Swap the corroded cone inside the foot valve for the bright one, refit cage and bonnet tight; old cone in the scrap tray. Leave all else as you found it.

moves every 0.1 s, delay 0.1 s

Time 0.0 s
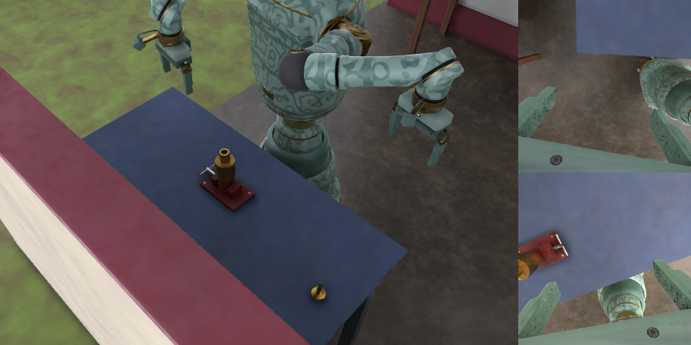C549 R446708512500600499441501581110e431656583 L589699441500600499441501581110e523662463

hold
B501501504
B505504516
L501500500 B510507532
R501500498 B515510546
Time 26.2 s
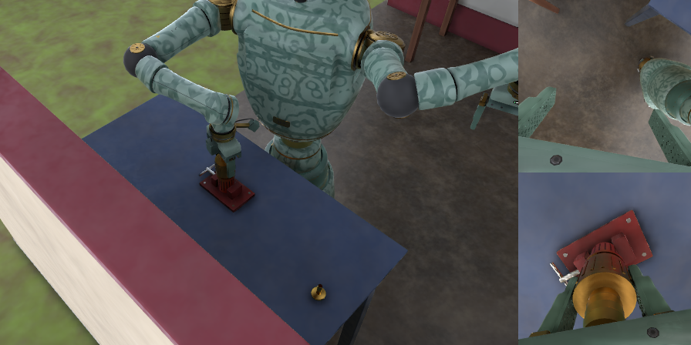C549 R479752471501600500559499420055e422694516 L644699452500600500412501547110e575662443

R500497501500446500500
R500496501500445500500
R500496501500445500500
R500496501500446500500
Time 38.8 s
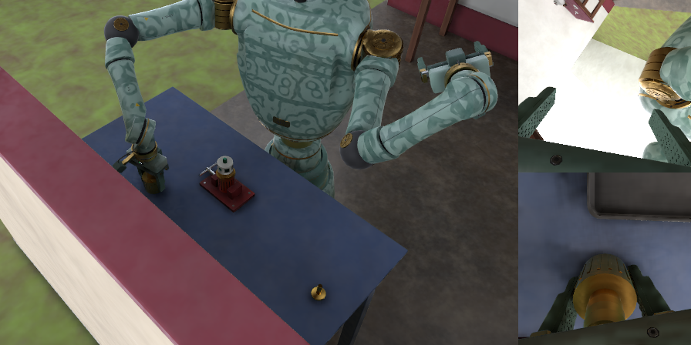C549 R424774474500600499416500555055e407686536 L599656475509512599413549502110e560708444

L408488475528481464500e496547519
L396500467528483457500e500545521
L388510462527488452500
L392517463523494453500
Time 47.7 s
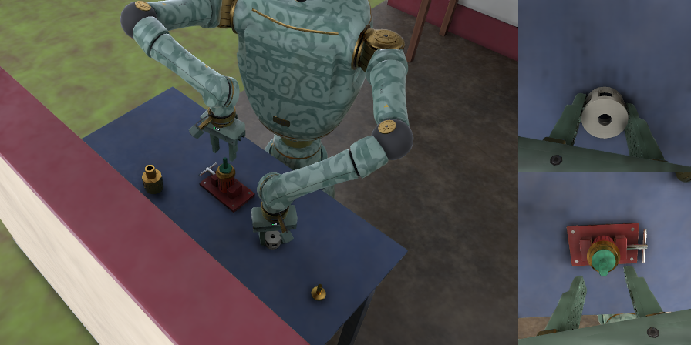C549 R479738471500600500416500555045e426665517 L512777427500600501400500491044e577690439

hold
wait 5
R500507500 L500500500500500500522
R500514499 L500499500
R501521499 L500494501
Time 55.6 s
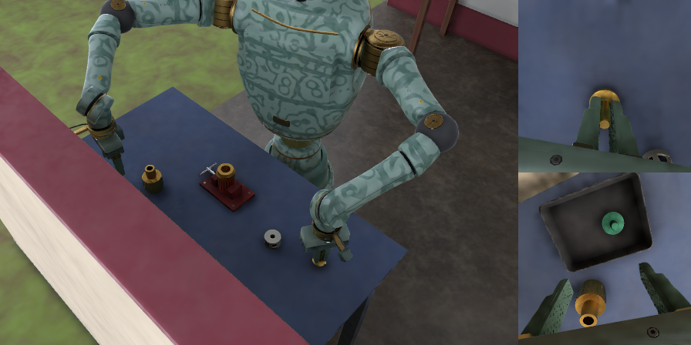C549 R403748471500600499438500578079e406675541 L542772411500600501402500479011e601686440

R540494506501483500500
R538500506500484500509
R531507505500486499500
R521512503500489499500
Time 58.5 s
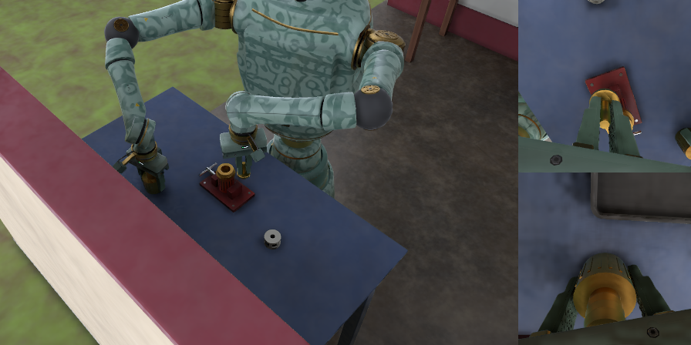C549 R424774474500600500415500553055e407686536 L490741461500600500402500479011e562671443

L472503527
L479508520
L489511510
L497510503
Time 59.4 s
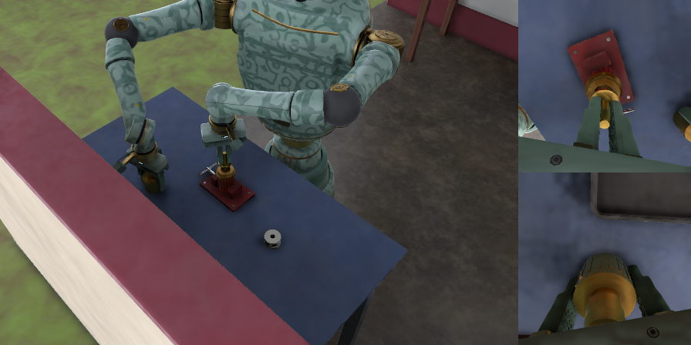C549 R424774474500600500415500553055e407686536 L479745472500600500402500479011e547674448

hold
L500504501
L500509502
L500510501
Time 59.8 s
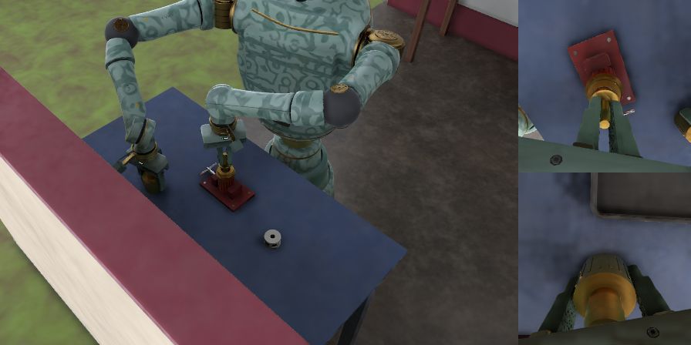C549 R424774474500600500415500553055e407686536 L479747472500600500402500479011e547675448

L501509500
L501508501
L500506501
hold
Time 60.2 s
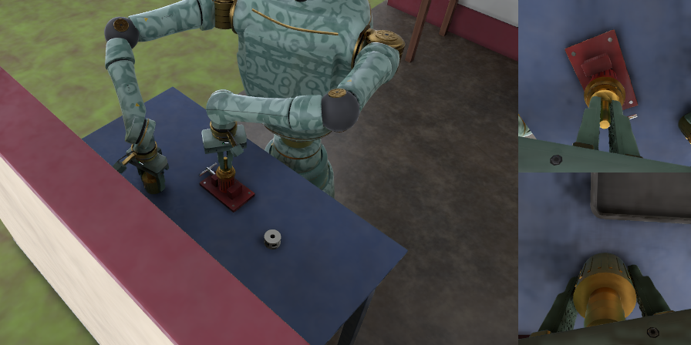C549 R424774474500600500415500553055e407686536 L479751472500600500402500479011e546677448

hold
L500501500500500500521
hold
hold
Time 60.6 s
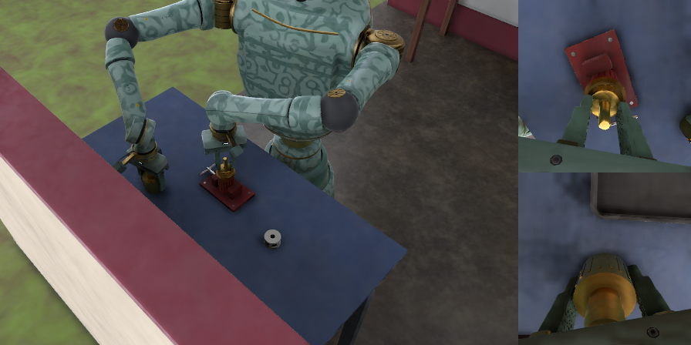C549 R424774474500600500415500553055e407686536 L479752472500600500402500479032e546678448

hold
L500498500
L500490500
L501481500500500500504
L502470500
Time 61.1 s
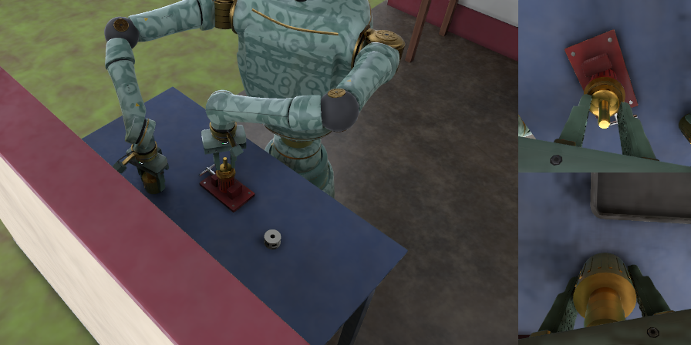C549 R424774474500600500415500553055e407686536 L479749472500600500402500479035e546675448

L504463496500500500509
L514468483
L524478468500500500510
L530494460
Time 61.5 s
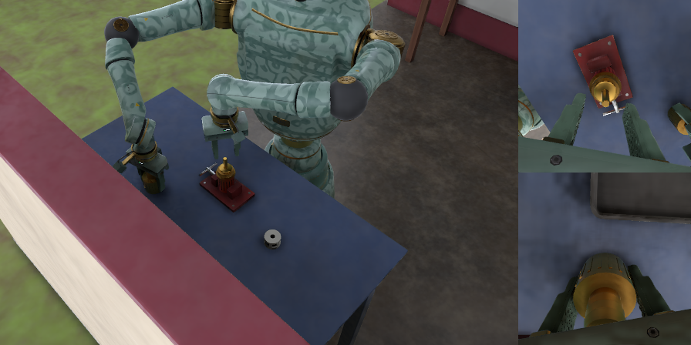C549 R424774474500600500415500553055e407686536 L483735467500600500402500479055e555667446

L532507458500500500509
L532517459
L531522460500500499510
L529527461
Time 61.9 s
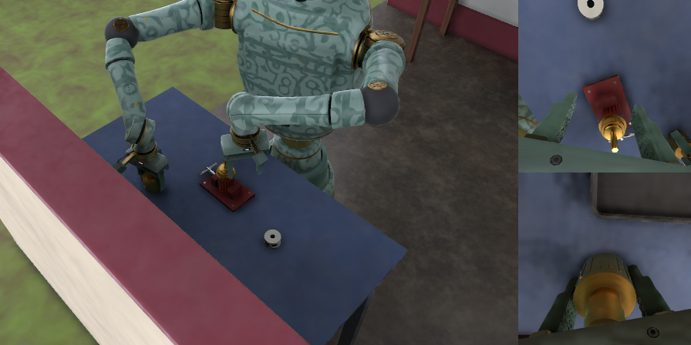C549 R424774474500600500415500553055e407686536 L495738450499600501402499479064e567669442

L527530464499500500509
L525534468
L523536471499500500506
L517535479
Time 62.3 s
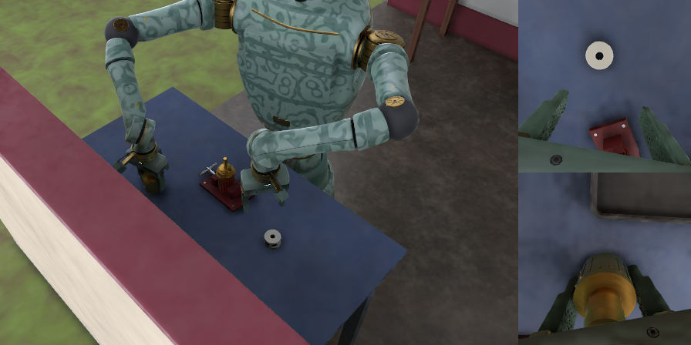C549 R424774474500600500415500553055e407686536 L507751434500600501402500479083e577676439

L510531487
L505523493
L502515498
L500507501
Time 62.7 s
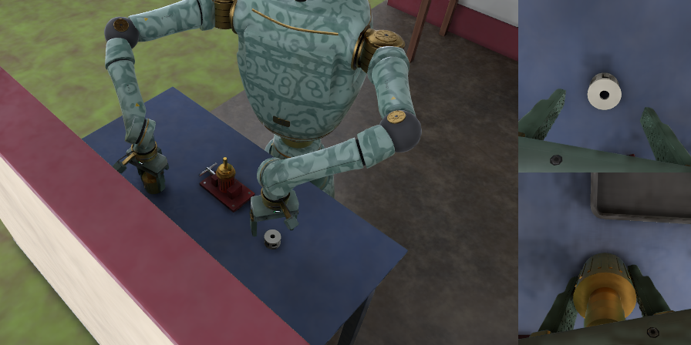C549 R424774474500600500415500553055e407686536 L512765427500600501402500479089e579684438

L500502501
hold
hold
L500505499500499500497
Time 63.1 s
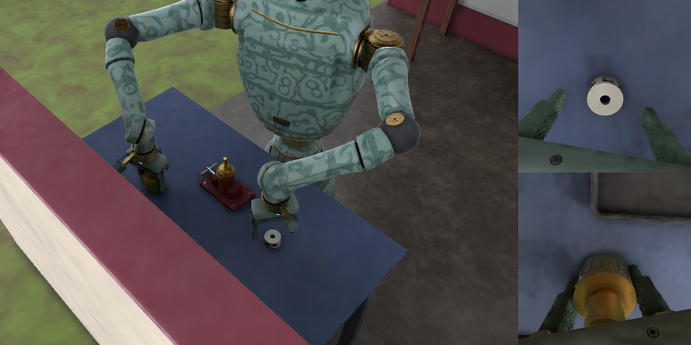C549 R424774474500600500415500553055e407686536 L512767427499600500402500479089e579685438

L500511499500499500488
L501517500
L500519500
L500516500
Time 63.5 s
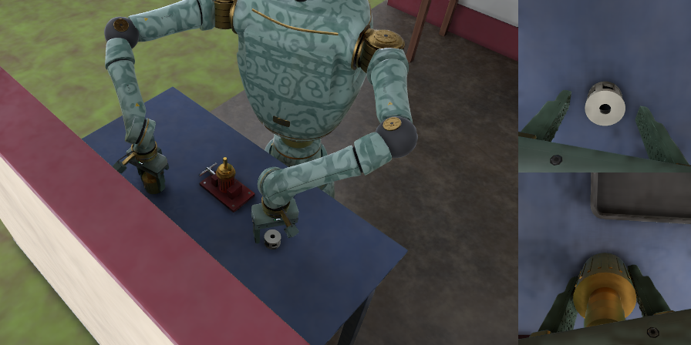C549 R424774474500600500415500553055e407686536 L512773427500600500402500478077e578688438

L500510501
L500505501
L500501500500500500497
L500499500500500500497
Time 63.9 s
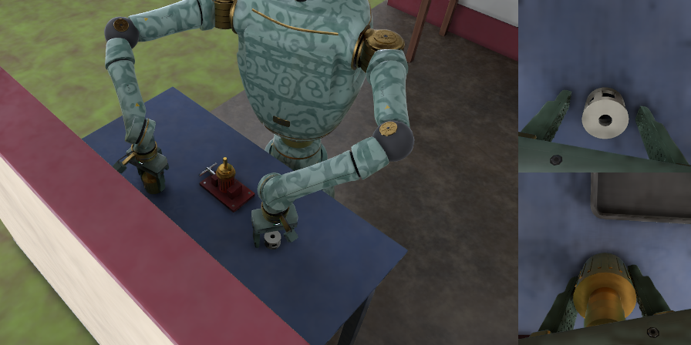C549 R424774474500600500415500553055e407686536 L512777427500600500402500478077e577691439

L500499500500500500468
hold
hold
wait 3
L500491501
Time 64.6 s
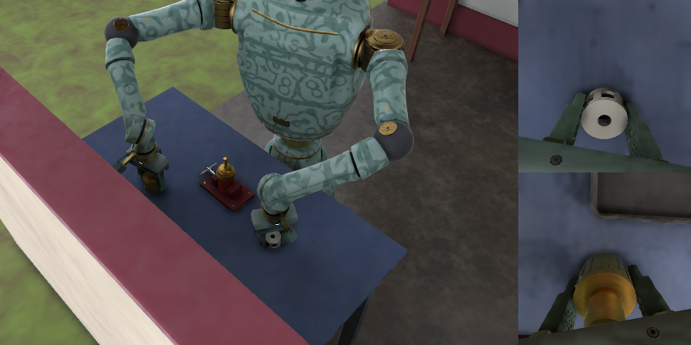C549 R424774474500600500415500553055e407686536 L512777427500600501402500478044e577691439

L500481501
L498469503
L496460507
L491454513
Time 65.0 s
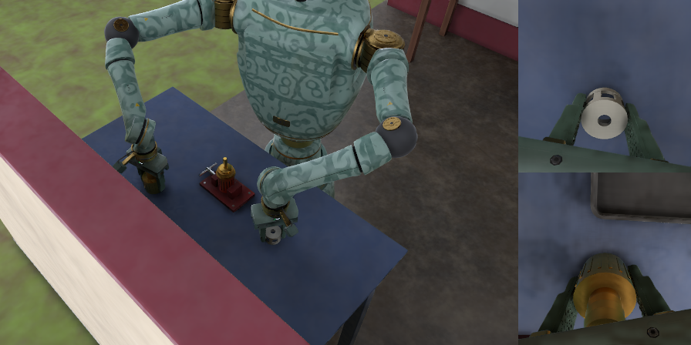C549 R424774474500600500415500553055e407686536 L511769427499600500402500478044e578687438

L486454519
L482457525
L479461529
L476466532
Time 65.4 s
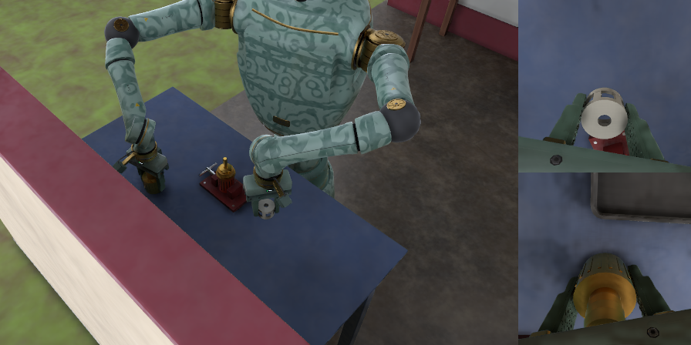C549 R424774473500600500415500553055e407686536 L505748437500600500402500478044e575673440

L474471535
L472476538
L470481540
L470487541
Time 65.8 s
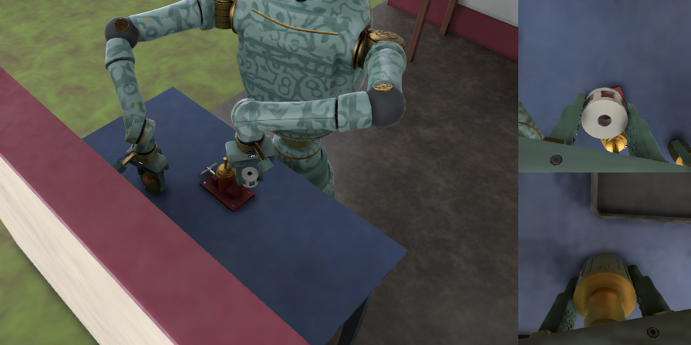C549 R424774473500600500415500553055e407686536 L495737450500600500402500478044e566668443

L470494541501501500500
L474504536
L479513528
L488519516
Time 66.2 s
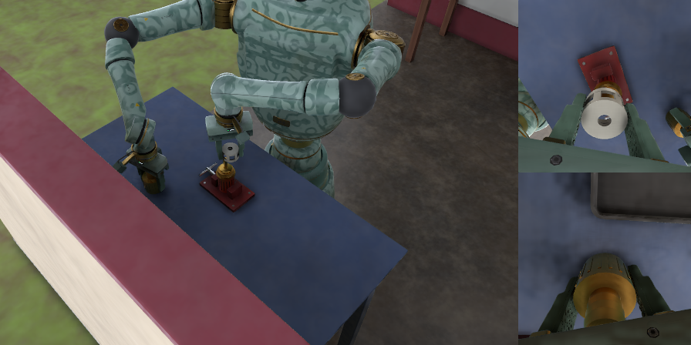C549 R424774474500600500415500553055e407686536 L482734467500600500402501479044e551667448

L496521506
L500518501
L500513501
L500507501
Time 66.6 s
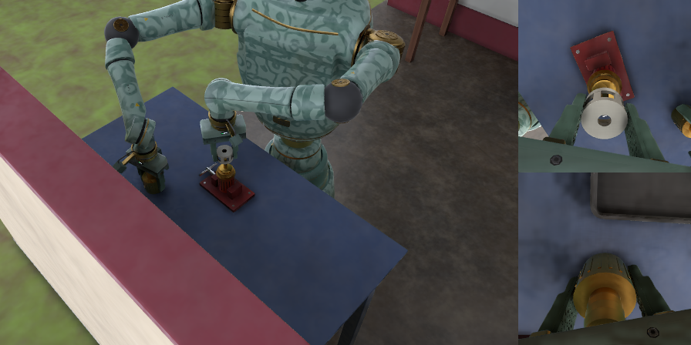C549 R424774474500600500415500553055e407686536 L479743472500600501402500479044e546673449

hold
hold
hold
hold
L501504500
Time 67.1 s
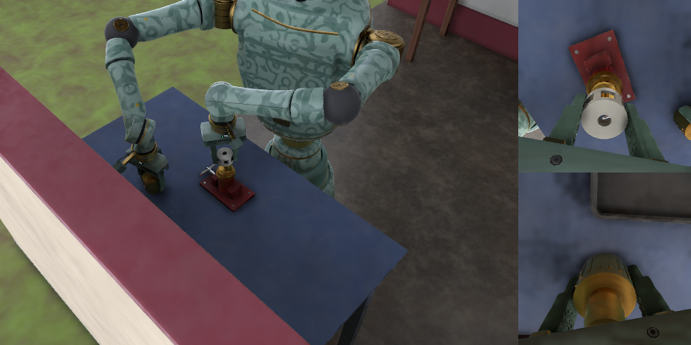C549 R424774474500600500415500553055e407686536 L479744472500600501402500479044e546673449

L501508499
L501511499
L500511500
L500510501
